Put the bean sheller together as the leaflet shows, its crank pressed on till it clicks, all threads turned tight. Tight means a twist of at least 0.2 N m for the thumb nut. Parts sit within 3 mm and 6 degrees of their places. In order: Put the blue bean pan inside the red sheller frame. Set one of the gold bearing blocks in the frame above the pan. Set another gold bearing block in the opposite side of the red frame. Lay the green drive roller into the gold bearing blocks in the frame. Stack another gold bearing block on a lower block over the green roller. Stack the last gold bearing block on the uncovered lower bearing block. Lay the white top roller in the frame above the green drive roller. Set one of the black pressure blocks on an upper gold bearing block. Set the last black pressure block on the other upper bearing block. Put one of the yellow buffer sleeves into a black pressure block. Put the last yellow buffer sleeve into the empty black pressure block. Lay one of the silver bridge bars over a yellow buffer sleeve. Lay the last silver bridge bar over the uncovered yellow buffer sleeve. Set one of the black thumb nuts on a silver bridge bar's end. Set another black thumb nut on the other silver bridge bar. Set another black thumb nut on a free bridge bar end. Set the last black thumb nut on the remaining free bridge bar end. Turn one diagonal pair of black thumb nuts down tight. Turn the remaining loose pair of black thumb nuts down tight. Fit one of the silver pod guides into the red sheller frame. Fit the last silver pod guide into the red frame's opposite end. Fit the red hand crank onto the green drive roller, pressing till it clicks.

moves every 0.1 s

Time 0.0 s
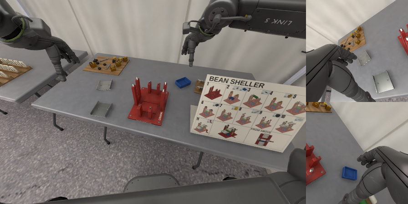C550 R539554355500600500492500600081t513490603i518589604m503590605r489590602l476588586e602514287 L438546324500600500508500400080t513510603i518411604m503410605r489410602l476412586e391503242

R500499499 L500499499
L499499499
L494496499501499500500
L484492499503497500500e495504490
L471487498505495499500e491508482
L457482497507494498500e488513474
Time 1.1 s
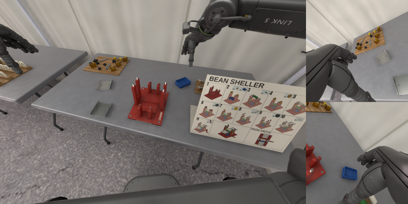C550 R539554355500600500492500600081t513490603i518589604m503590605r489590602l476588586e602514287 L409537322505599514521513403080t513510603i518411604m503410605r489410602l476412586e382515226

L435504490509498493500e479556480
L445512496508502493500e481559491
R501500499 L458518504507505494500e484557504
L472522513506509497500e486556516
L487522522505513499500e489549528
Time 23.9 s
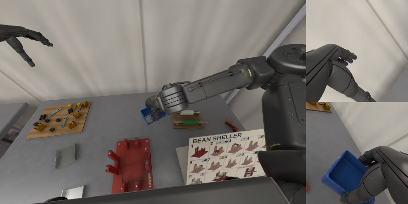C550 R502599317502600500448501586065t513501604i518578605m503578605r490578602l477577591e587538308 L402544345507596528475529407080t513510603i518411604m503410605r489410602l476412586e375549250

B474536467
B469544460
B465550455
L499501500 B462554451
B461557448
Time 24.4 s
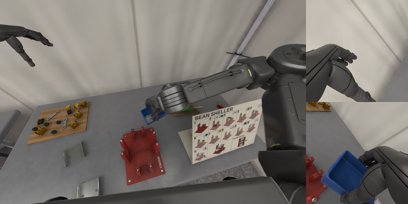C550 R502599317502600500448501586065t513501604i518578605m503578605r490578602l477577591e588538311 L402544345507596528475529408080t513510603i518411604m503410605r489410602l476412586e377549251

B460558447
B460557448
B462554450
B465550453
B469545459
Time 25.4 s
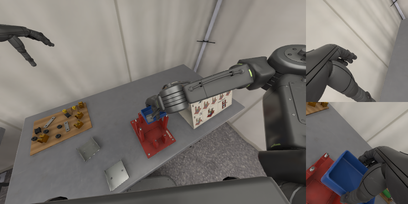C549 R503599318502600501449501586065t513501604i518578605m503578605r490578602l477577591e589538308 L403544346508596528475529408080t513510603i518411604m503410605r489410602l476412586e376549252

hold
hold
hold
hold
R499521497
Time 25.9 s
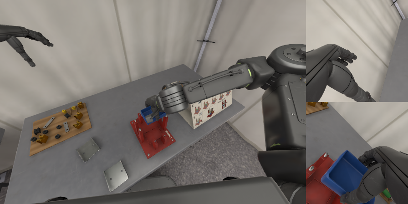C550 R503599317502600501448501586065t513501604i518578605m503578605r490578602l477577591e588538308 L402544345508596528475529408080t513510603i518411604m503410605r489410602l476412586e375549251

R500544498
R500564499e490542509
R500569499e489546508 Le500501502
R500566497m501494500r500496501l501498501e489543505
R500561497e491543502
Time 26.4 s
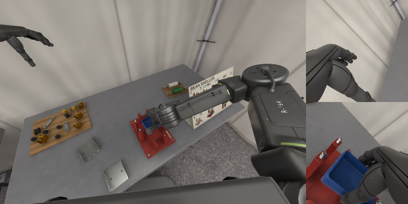C550 R502623317502600500449501586065t513501604i518578605m504578605r490578602l477577591e584552310 L402544345508596528475529408080t513510603i518411604m503410605r489410602l476412586e375549251

R500555497e492539500
R501551498r500497500l501500500e493537498
R501548498e493532498
R501547499e494530497
R501546499l499500500e492530496
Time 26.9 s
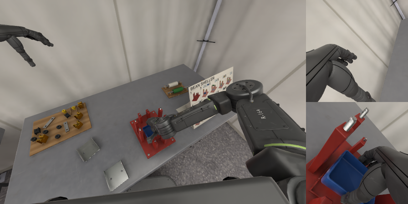C550 R502643317502600500448501586065t512501604i518578605m504578605r489579602l478578591e581566310 L402544345508596528475529408080t513510603i518411604m503410605r489410602l476412586e375549251

R501544499e492529495
R502532498e494521496
hold
Rt501525499
hold
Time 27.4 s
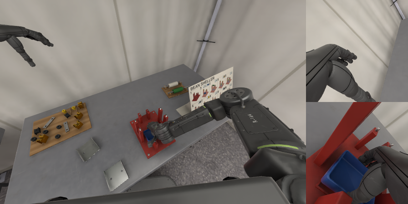C550 R502653317502600500448501586065t512501604i518578605m504578605r489578602l477577591e580574309 L402544345508596528475529408080t513510603i518411604m503410605r489410602l476412586e375549251

hold
hold
hold
R501499500
R501499501
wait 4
R504499499501502500500
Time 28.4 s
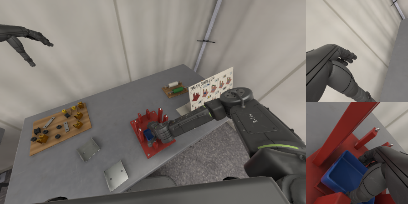C550 R502653317502600500448501586065t513501605i518578605m504578605r489578602l477577591e580574309 L402544345508596528475529408080t513510603i518411604m503410605r489410602l476412586e375549251

R507499499
R507499499501502500500
hold
R502503499
R501506499t502525498i499487500
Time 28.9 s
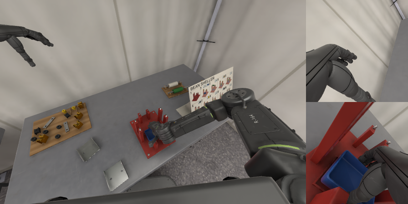C550 R504653317502600501450500587065t513501605i518578605m504578605r489578602l477577591e581574308 L402544345508596528475529408080t513510603i518411604m503410605r489410602l476412586e375549251

R501508499
R501509499
R501509499 L502499499
R501509499
Rt499524499i499485501r501496500
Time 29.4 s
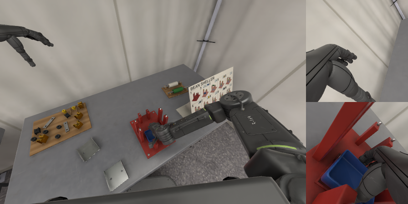C550 R504656317502600501450500587065t514501604i517578605m504579605r489578602l477577591e580576308 L402544345508596528475529408080t513510603i518411604m503410605r489410602l476412586e375549251

hold
R501504499
hold
hold
hold
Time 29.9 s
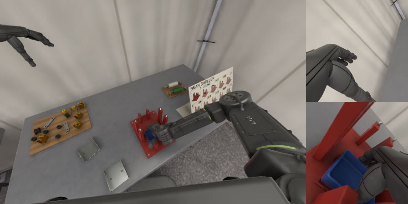C550 R503657318502600501450500587065t514501604i517578605m504578605r490578602l477577591e580577308 L402544345508596528475529408080t513510603i518411604m503410605r489410602l476412586e376549252

R501500498
R501497498t498525498i500486500
R501494499e500495502
R501492499e500494502
R501489499e501492502
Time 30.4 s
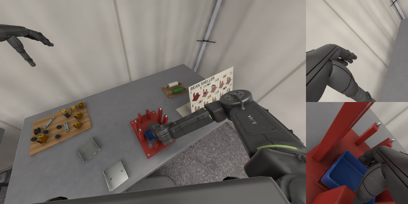C550 R503655317502600501450500587065t513501604i517578605m504578605r490578602l477577591e580576308 L402544345508596528475529408080t513510603i518411604m503410605r489410602l476412586e375549251

R501489499e501492502
R501492499
hold
hold
hold
R502499500501500501500
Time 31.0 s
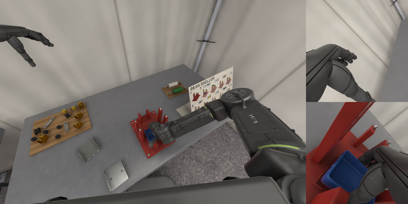C550 R504653317502600501450500587065t513501604i517578605m504578605r490578602l477577591e581574308 L402544345508596528475529408080t513510603i518411604m503410605r489410602l476412586e375549251

R502499501
Rt500525499
R502500500501499500500
R502503500
R501506499
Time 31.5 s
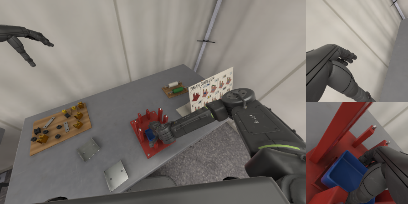C550 R504653318502600503450499586065t513500604i517578605m504578605r490578602l477577591e581574308 L402544345508596528475529408080t513510603i518411604m503410605r489410602l476412586e375549251

R501508499
R501510499
R501510499
R501510499
hold
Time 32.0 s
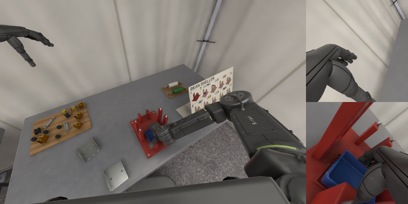C550 R504657318502600503450499586065t513500604i517578605m504578605r490578602l477577591e581577307 L402544345508596528475529408080t513510603i518411604m503410605r489410602l476412586e375549251

hold
Rt501525499m499494500r500496501
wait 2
R501499499i500487501r500497500
R501496499
R501492499
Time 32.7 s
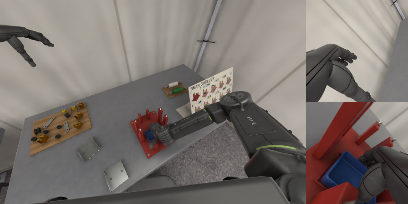C550 R504657318502600503449499586065t513500604i517578606m503578605r490578602l477578591e581577307 L402544345508596528475529408080t513510603i518411604m503410605r489410602l476412586e375549251

R501490499
R501488499
R501489499e500491503
R501492500
R501495500
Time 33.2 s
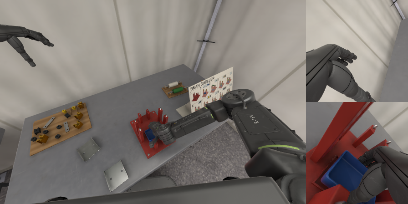C550 R504653318502600503449499586065t513500604i517578606m503578605r490578602l477577591e581574308 L402544345508596528475529408080t513510603i518411604m503410605r489410602l476412586e375549251

hold
hold
hold
R501499499499500502500
R500499499499499504500
hold
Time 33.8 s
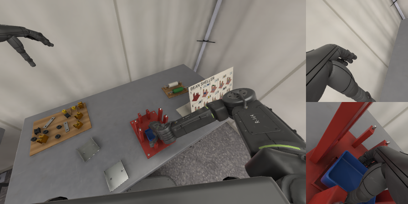C550 R504653318501600502449498586065t513500604i517578606m503578605r490578602l477577591e582574308 L402544345508596528475529408080t513510603i518411604m503410605r489410602l476412586e375549251

R500500499
R501503499
R501507499t500525498m501494499
R501509499
R501511499
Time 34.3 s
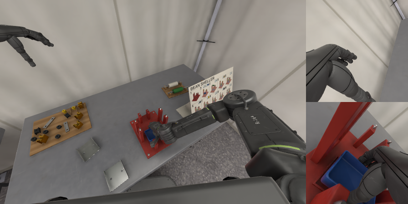C550 R504655317499600502449498586065t513501604i517578606m503578605r490578602l477577591e583575307 L402544345508596528475529408080t513510603i518411604m503410605r489410602l476412586e375549251

R501511499
R501510499
R501507499
hold
hold
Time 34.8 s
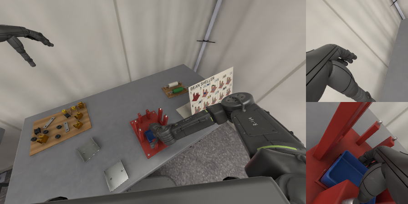C550 R504658318499600502449498586065t513501604i517578606m503578605r490578602l477577591e582577307 L402544345508596528475529408080t513510603i518411604m503410605r489410602l476412586e375549251

hold
Rt499513500i500493500m500497500r500498500
Rt500499500i500499500m500499500r500499500
Ri500501500m500501500r500501500l500501500
Rt500499500i500502500m500502500r500502500l500502499
Rt500499500i500502500m500503500r500503500l500503499
Rt500498500i500503500m500503500r500503500l500503499
Rt500493500i500506500m500506500r500506500l500506497
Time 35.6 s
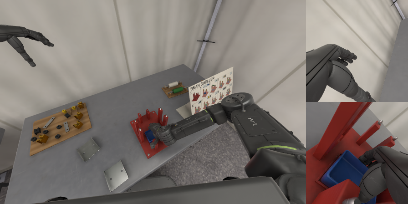C550 R504658317499600502449498586071t513497604i517581605m503581605r490581602l477580590e582578306 L402544345508596528475529408080t513510603i518411604m503410605r489410602l476412586e375549251

Rt500495500
Rm500503500
Ri500499500
R501490499i500499500
R501472499t499501500e504481505
